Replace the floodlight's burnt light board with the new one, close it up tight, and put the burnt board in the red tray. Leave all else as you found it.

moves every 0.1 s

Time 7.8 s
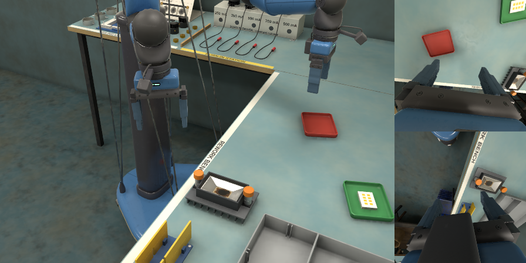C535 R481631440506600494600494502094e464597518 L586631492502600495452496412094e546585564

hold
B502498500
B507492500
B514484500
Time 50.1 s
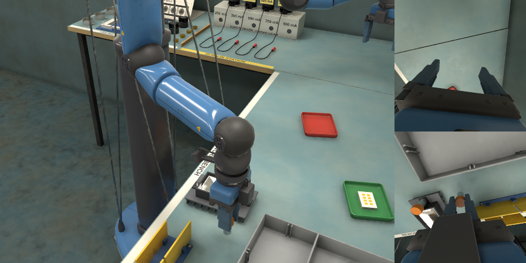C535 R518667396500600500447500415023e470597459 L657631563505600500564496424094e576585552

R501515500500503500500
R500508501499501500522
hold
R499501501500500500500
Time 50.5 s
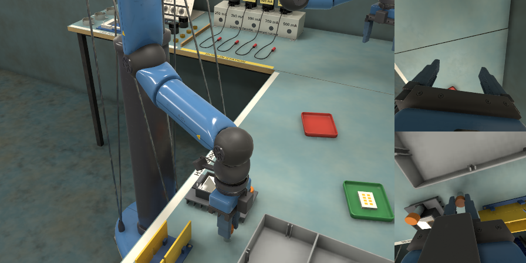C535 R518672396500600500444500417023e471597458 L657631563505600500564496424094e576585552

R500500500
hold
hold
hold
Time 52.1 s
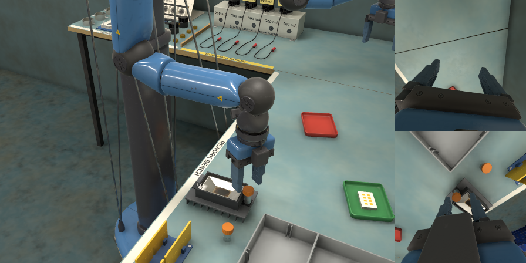C535 R530656416500600500408500462045e464596462 L657631563505600500564496424094e576585552

R500500499500554499500
R500500500500554500500
R500500501500551500500
R503502506500533500500
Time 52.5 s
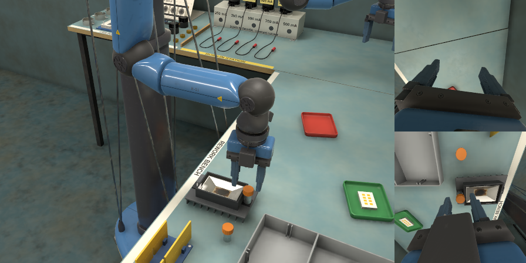C535 R530657417500600500407500537045e464596462 L657631563505600500564496424094e576585552

R506503511500514500500
R504502508
R501501503
hold
hold
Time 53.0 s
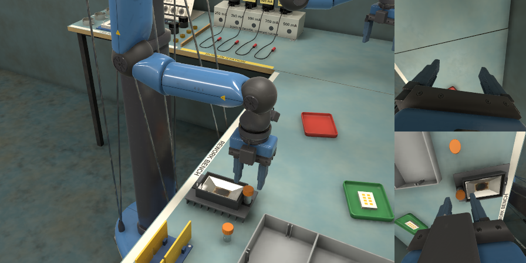C535 R532658420500600500410500543045e463596461 L657631563505600500564496424094e576585552

R500505500
R500511500
R500514500
R500514500
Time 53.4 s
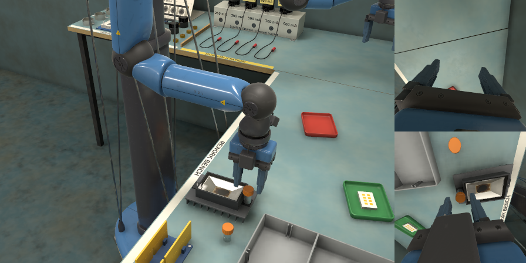C535 R531662420500600500409500543045e464596461 L657631563505600500564496424094e576585552

R500510500
R500507500500500500460
R500504500500500499460
R500501500500500499460
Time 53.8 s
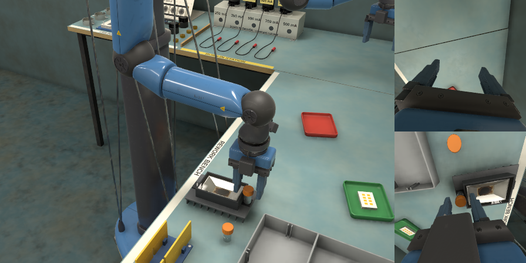C535 R532665420500600500409500542045e464596461 L657631563505600500564496424094e576585552

R499500500500500500500
hold
R500500500500500500468
hold
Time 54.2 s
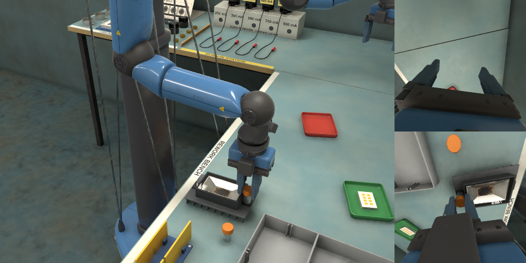C535 R531666420500600500409500543023e464596461 L657631563505600500564496424094e576585552

hold
hold
R500500500500478500500
R500500500500456500500
R500501500500449500500
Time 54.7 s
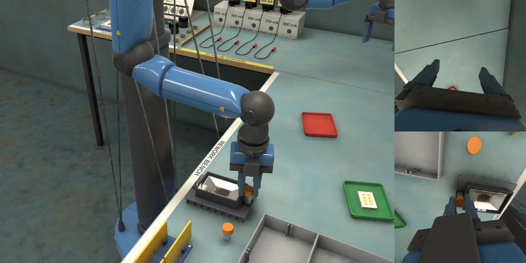C535 R531666420500600500400500501023e464596461 L657631563505600500564496424094e576585552

R500501500500449500500
R500501500500449500500
R500501500500449500500
R500501500500448500500
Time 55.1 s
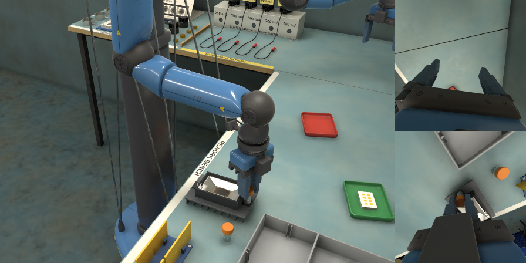C535 R532666420500600500428500430023e464596461 L657631563505600500564496424094e576585552

R500501500500449500500
R500501500500449500500
R500501500500449500500
R500501500500449500500
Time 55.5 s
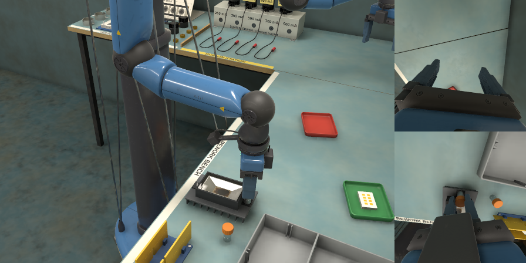C535 R532665420500600500499500400023e464596461 L657631563505600500564496424094e576585552

R500501500500449500500
R500501500500448500500
R500501500500448500500
R500501499500449500500
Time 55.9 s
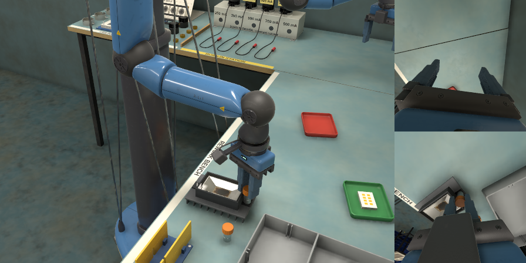C535 R532665420500600500570500429023e464596461 L657631563505600500564496424094e576585552

R500501499500449500500
R500501499500449500500
R500501499500449500500
R500501499500449500500
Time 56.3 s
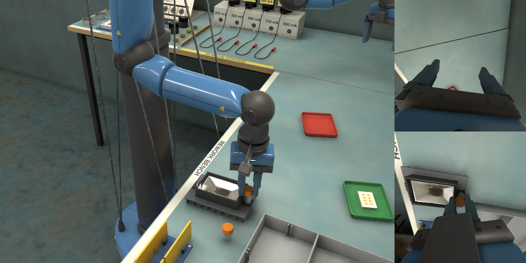C535 R531665420500600500600500499023e464596461 L657631563505600500564496424094e576585552

R500501499500448500500
R500501499500448500500
R500501499500452500511
R500501499500469500500
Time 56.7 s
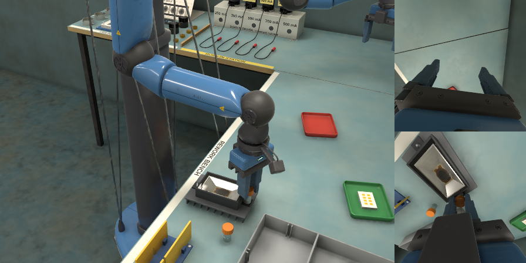C535 R531665420500600500575500566026e464596461 L657631563505600500564496424094e576585552

R500501499500487500500
R500501500
hold
hold
R500500500500500500500
